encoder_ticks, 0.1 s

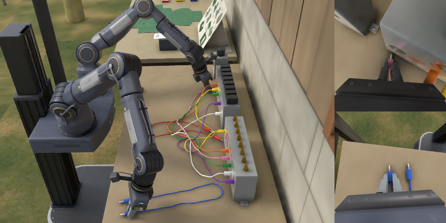R joints 8 50 -60 86 13 57 112, 327 -552 817, -34 -7 -94, -21 98 0, 12. L joints 3 54 10 79 -59 44 66, 632 206 816, 31 15 -94, 42 -91 -1, 12. Torso joints 480. Base. Camera 509 -1261 1741, -5 81 -59, 100 3 -4
2133,2616,1371,3024,2201,2691,3323,12,2088,2666,2166,2946,1379,2545,2798,12,480,0,0,2048

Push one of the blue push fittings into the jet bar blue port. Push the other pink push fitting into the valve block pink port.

2092,2580,1351,3033,2169,2711,3303,0,2079,2622,2176,2979,1393,2560,2791,0,481,0,0,2048
